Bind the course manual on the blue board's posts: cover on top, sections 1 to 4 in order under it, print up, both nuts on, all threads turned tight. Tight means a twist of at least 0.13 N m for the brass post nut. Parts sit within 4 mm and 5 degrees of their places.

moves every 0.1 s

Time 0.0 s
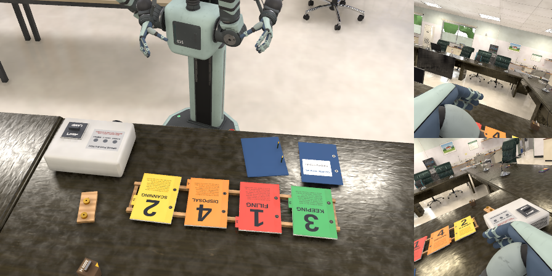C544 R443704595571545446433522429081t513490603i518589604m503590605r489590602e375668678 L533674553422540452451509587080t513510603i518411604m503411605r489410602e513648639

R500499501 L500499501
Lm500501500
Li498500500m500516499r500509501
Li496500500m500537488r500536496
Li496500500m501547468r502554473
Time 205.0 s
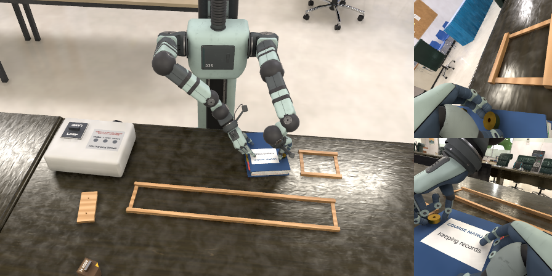C544 R541777519566576503507498400034t517508605i515573606m505537561r492534554e454698555 L571777511500600500441500420029t513482604i520440605m505440605r492465549e556705552

Li500497500r500501505
Lr500500504
Lt499501500r500500503
L501500501500497500500
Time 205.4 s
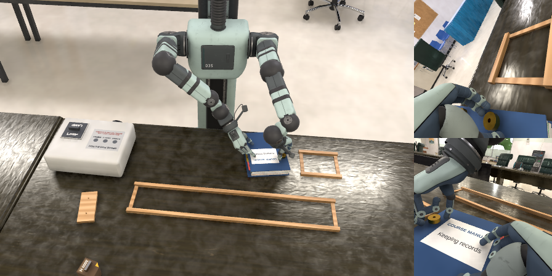C544 R541777519566575503507498400034t517508605i515573606m505537561r492534554e454698555 L571777511500600500441500419034t513484604i520437605m505437605r492466555e556705552

L501500501500487500500
L501500501500473501500
L501500501500459501500
L501499501500450500500
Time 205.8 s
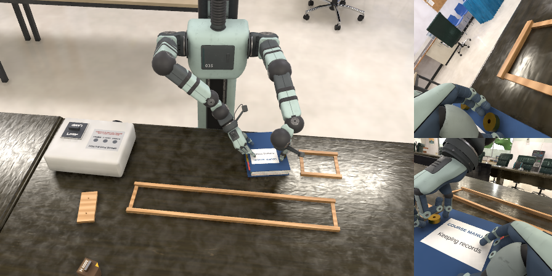C544 R541777519566575503507498400034t517508605i515573606m505537561r492534554e454698555 L572777512500600500474500403035t512484604i520437605m505437605r492466555e565705552

L500499501500447500500
L500500501499446500500
L500500501499446500500
L500500501500447501500
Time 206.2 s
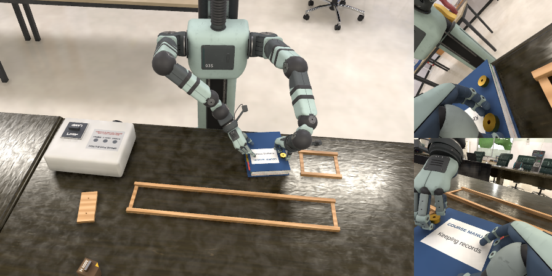C544 R541777519565576503507498400034t517508605i515573606m505537561r492534554e454698555 L571777512501600500551499414035t512484604i520437605m505437605r492466555e579702556

L500500501500447501500
L500500501500446501500
L500499501499446500500
L500499500499447500500
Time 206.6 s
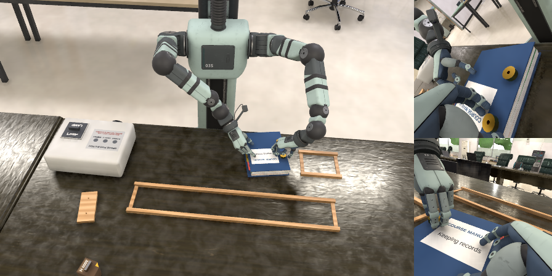C544 R541777519565576503507498400034t517508605i515573606m505537561r492534554e454698555 L571777512500600500597500476035t512484604i520437605m505437605r492466555e595693566

L500499500500447500500e533485531
L500500500500446501500
L500500500499446500500
L499500499499446500500
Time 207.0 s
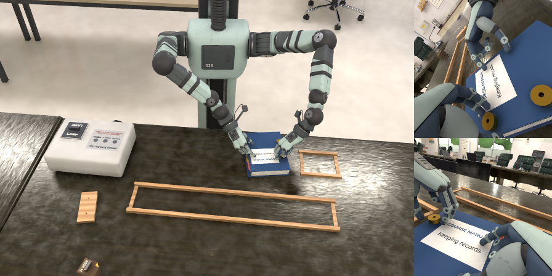C544 R541777519565576503507498400034t517508605i515573606m505537561r492534554e454698555 L571777512500600500585500553035t512484604i520437605m505437605r492466555e607688579

L499499499499447500500
L499499499500447500500t500498500i500501500m500503500
L499499499500447500500t500494500i500505500m500506500
L499500498499450500500t500491500i500508500m500509500
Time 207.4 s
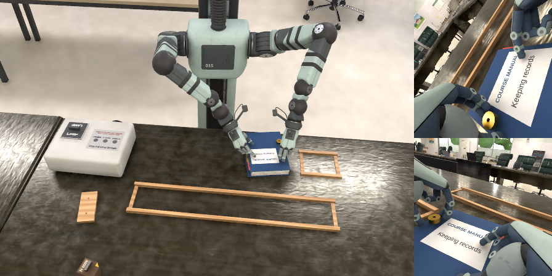C544 R541777519565576503507498400034t517508605i515573606m505537561r492534554e454698555 L571777512500600501522499597031t512483604i520439605m505439605r492466555e605682581

L499500498499459500500t500489500i500510500m500511500
L499499499499472500500t500491500i500509500m500506500
L500500500500496500500t500502500i500504500m500499499
L500500501500520500500t502496498i500500499m500504498
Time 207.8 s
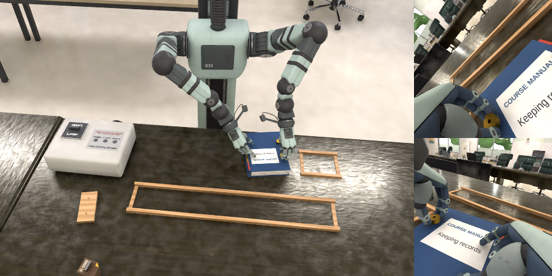C544 R541777519566575503507498400034t517508605i515573606m505537561r492534554e454698555 L571777512500600500485500599018t511477605i520446606m506445606r492466555e596679576

L501500501500538500500t503489496i499503498m499507497r500500498e533514517
L500500501500547500500t502483495i499506498m499509497
L500500501500552500500i498508498m500509497r500500497
L499500501500554499500
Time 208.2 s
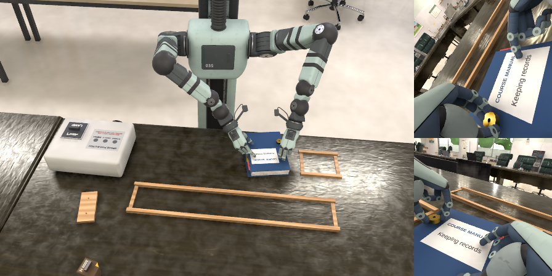C544 R541777519565576503507498400034t517508605i515573606m505537561r492534554e454698555 L571777512500600500547500588016t514474604i520445605m505446605r492466553e608684582

L499500501500554499500r500500498
L499500501500554500500t500486495r500500498
L499500502501554500500r500500498
L500500502501555500500
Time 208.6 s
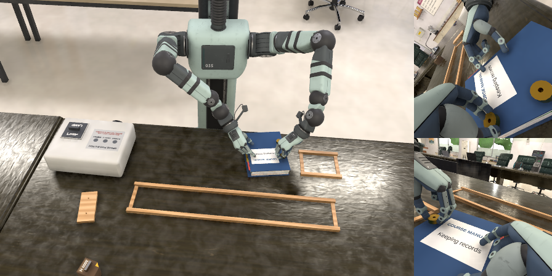C544 R541777519565576503507498400034t517508605i515573606m505537561r492534554e454698555 L571777512500600499596500528016t513475604i519446605m505447606r492466551e603689575

L500500502501554500500r500500498
L500500502500553499500
L500500502500553499500
L500500502501554499500r500499498
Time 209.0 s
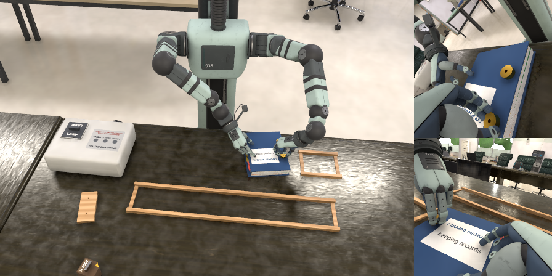C544 R541777519565576503507498400034t517508605i515573606m505537561r492534554e454698555 L571777512500600499587500451016t512475604i519446605m505447606r492466549e590697562

L500500502501554499500
L500500501501553499500e462519483
L500500501501553499500
L500500501500553499500r499499499
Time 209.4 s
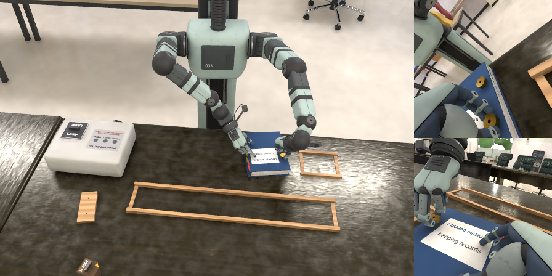C544 R541777519566575503507498400034t517508605i515573606m505537561r492534554e454698555 L572777512500600500527500404016t512476604i519446605m505447605r492465547e575704554

L500500501500554500500
L500500500500552500500t501488497i500505499m500506498r500499500
L500500500500544499500t500496499i500502499m500502499r501500501
L500500500500532499500t500501500i499500500m500499500r501501501
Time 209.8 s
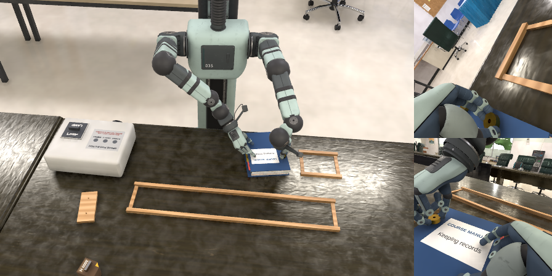C544 R541777519566575503507498400034t517508605i515573606m505537561r492534554e454698555 L572777511500600500454500411017t512476604i520446605m506447606r492464547e559704552

L500500501500518500500i499499500
Lt500501500m500499500
Lt500501500i500499500
Lt500503500i500497500m500497500
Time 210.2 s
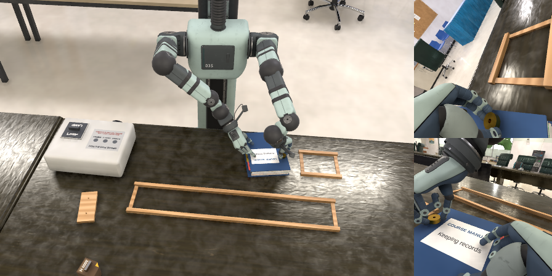C544 R541777519566575503507498400034t517508605i515573606m505537561r492534554e454698555 L571777511500600500441500419020t512478604i519444605m505445606r492465548e555705552

Lt500507500i500493500m500491500r500501502
Li501494500m500490499r500501505
Lm500494499
Lm500499500r499500505
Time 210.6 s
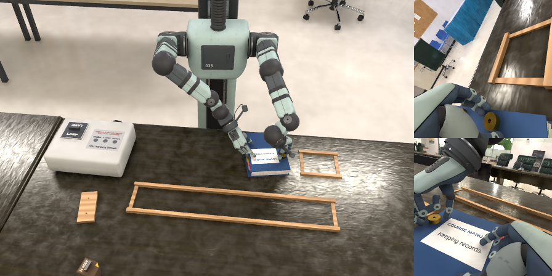C544 R541777519566575503507498400034t517508605i515573606m505537561r492534554e454698555 L571777511500600500441500419034t512484604i520438605m505436605r492466552e555705552

hold
L500501500500499500500
L501501500500491500500r500500501
L501501501500479500500
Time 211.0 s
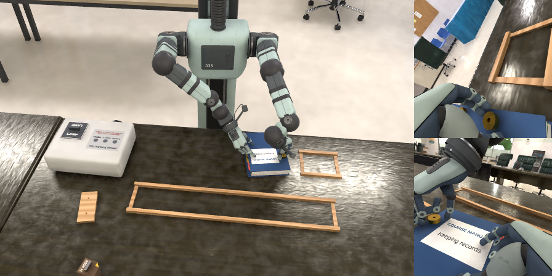C544 R541777519566575503507498400034t517508605i515573606m505537561r492534554e454698555 L571777511500600500445500416035t512484604i520437605m505437605r491466555e557705552

L501500501500466500500
L501499502500455501500r500500501
L501499502500450501500
L501500501500449500500
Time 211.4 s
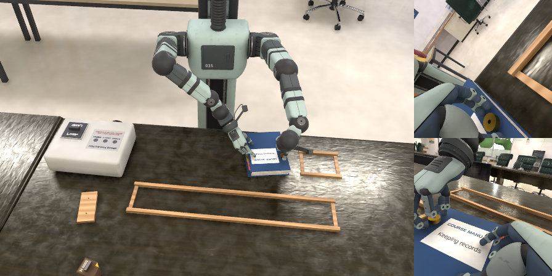C544 R541777519565576503507498400034t517508605i515573606m505537561r492534554e454698555 L572777512500600500503500400035t512484604i520437605m505437605r491466556e570705553

L500500501500449500500
L500500501500449500500
L500500501500449500500
L500500501499449501500
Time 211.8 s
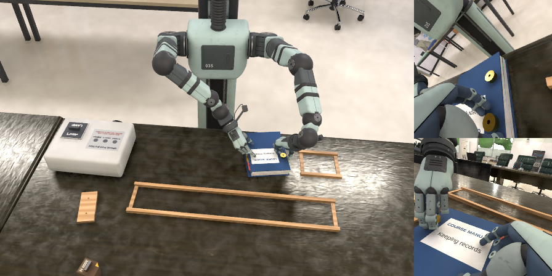C544 R541777519565576503507498400034t517508605i515573606m505537561r492534554e454698555 L572777512501600500571500429035t512484604i520437605m505437605r491466556e584700558

L500499501499449501500
L499499501500449500500
L499500500500449500500
L500500500499450500500e533487530
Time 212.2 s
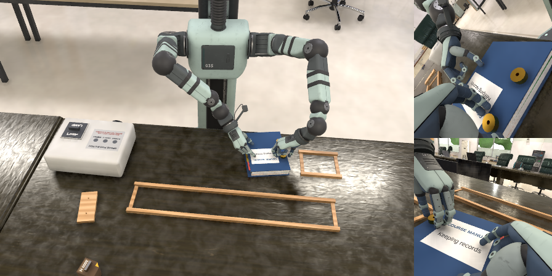C544 R541777519565576503507498400034t517508605i515573606m505537561r492534554e454698555 L571777512500600500600500498035t512484604i520437605m505437605r491466556e598691569

L500499500499450501500
L500499500499450501500
L499499499500457500500
L500500499500467500500
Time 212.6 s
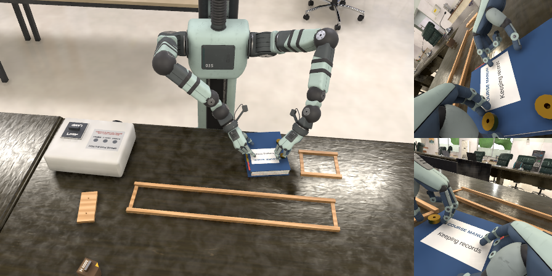C544 R541777519565576503507498400034t517508605i515573606m505537561r492534554e454698555 L571777512500600500578500563035t512484604i520437605m505437605r491466556e609687581

L500500499499480500500
hold
hold
L499500500
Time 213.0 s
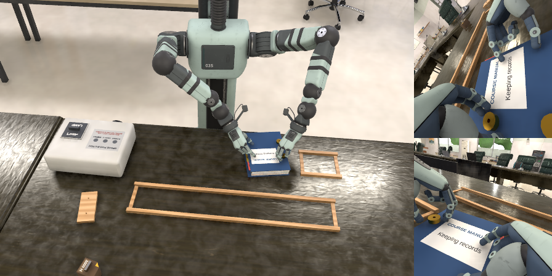C544 R541777519565576503507498400034t517508605i515573606m505537561r492534554e454698555 L571777512500600499565501576035t512484604i520437605m505437605r491466556e609687582

L498501500t500499500i500502500m500502500
L498501500500501500500t500495500i500505500m500506500
L499500500t500492500i500509500m500509500
Lt500490500i500510500m500510500
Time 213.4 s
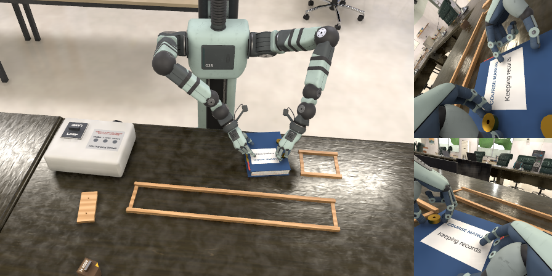C544 R541777519565576503507498400034t517508605i515573606m505537561r492534554e454698555 L571777512500600499566501575026t512480604i520442605m505442606r491466556e609687582

Lt500490500i500505500m500506500
Lt500499501i500505500m500501500
Lt501494498i499504499m500505498r500500499
Lt502484494i498508497m499510495r500500497
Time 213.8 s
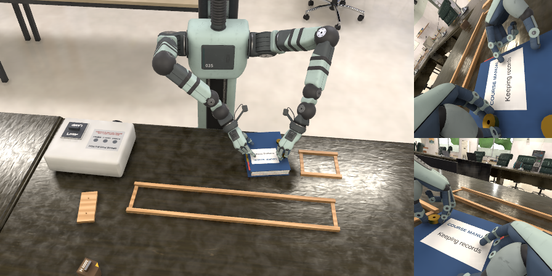C544 R541777519565576503507498400034t517508605i515573606m505537561r492534554e454698555 L571777512500600499566501575017t512476605i520448606m506445606r491466555e609687582

L500500500501502500500t502481492i498508496m499512494
L500500500500513499500t502485495i499506497m499509496
L500500500500526499500r500500498
L500499501500539500500t500485495i499507498r500500498
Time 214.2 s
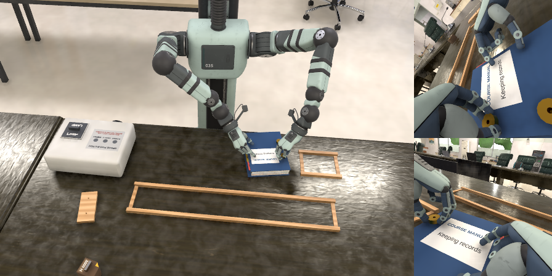C544 R541777519565576503507498400034t517508605i515573606m505537561r492534554e454698555 L571777512500600500583500555015t515475604i520448605m505447605r491466552e608687580

L500499501500549500500t499486495i499506498r500500498
L500499501500553500500r500500498
L500500501501554500500t498487496r500500498
L500500501501554499500t498484495i499508498r500499498
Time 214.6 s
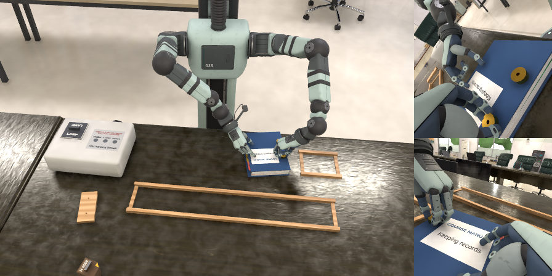C544 R541777519565576503507498400034t517508605i515573606m505537561r492534554e454698555 L571777512500600500598500481015t515475604i520448605m504447605r491466550e598692569

L500499501500553499500t497486495i499507498r500499498
L500499501500544500500t497483494i499508497m501509496r500499498
L500500500501534500500t496481493i499509497m500510496
L500500500501528500500t496480492i499510497m500510496r500499499
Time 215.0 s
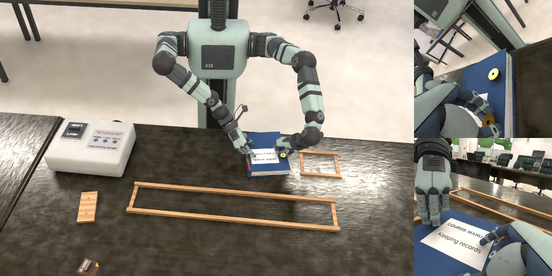C544 R541777519565576503507498400034t517508605i515573606m505537561r492534554e454698555 L572777512500600500570500428014t516475604i520449605m505448605r491465547e586700559

L500499500500527499500
L499500500500527499500t495481493
L499500500500528500500
L499499500500528500500t493481492i498507497m501511495
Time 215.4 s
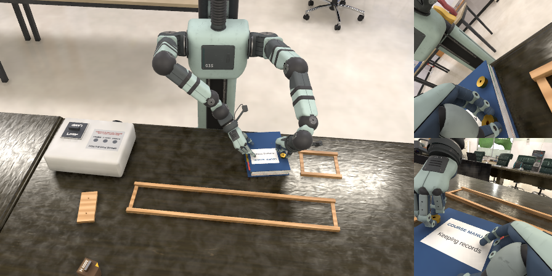C544 R541777519565576503507498400034t517508605i515573606m505537561r492534554e454698555 L572777512500600500536500407012t517473604i520451605m504447605r491464547e578704555

L499499500500526500500e480503495
L499500500500516500500
L497499500499506500500t491482493i499505498
hold
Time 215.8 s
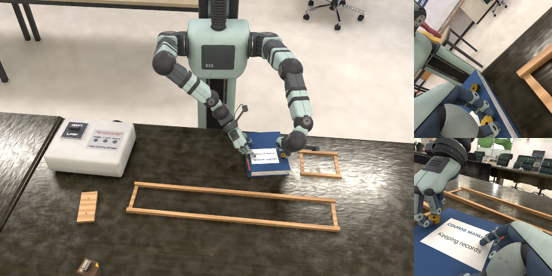C544 R541777519565576503507498400034t517508605i514573606m505537561r492534554e454698555 L573777512500600500517500401011t517473603i520452604m506447605r491464547e573704554

hold
L497499500500506500500
L496499500500513500500t490482493
L496500500499519500500
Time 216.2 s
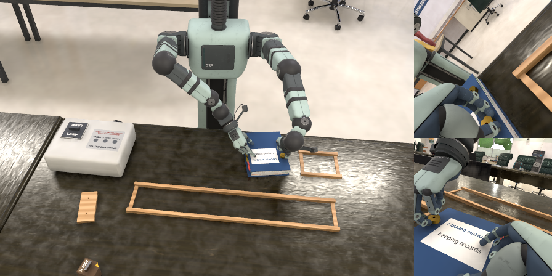C544 R541777519565576503507498400034t517508605i514573606m505537561r492534554e454698555 L573777512500600501504501400010t517472603i520452604m506447605r491464547e571705553

L496500500499523500500
L495499500500522500500t489484492i499503499
L495500500500517500500
L495500500500509501500t498482493i499508498m499514495
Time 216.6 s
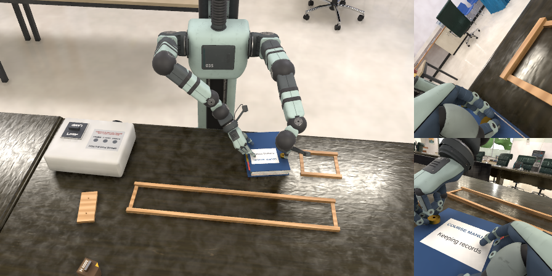C544 R541777519565576503507498400035t517507605i514573606m505537561r492534554e454698555 L573777511501600501477501403006t518469602i519454603m506447605r491464547e565705553

L494499501499503501500
hold
Lt495486494i498507497m498514494
Lt495488495i498506498m498514495
Lt494490496i499505498m498513495
L499500501500500500500t494492497m498512495
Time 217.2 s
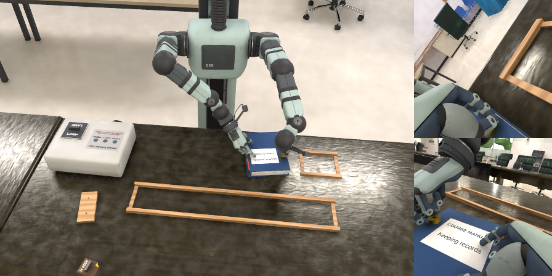C544 R541777519565576503506498400034t517508605i514573606m505537561r492534554e454698555 L573777512500600500475500403000t521465602i519456604m507448606r491464547e564704553

Li499505498
hold
L497500500
L499500501500500500500
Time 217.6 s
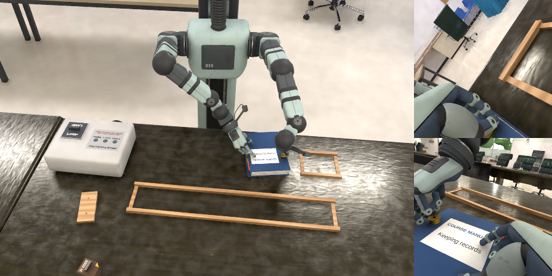C544 R541777519565576503506498400034t517508605i514573606m505537561r492534554e454698555 L574777512501600501474501404000t520465602i519456604m505449606r491464547e564704552

hold
hold
hold
L500500501500500500500
hold
